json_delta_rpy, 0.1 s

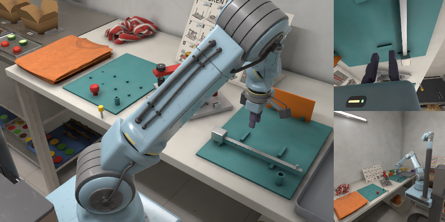R 531 -101 943, -1 1 -100, -100 -3 1, 24. Base. Camera -248 -421 1580, 62 51 -59, 63 -78 -2

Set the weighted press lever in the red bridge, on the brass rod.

{"arm": {"position": {"x": -5.4, "y": 0.4, "z": -3.1}}}
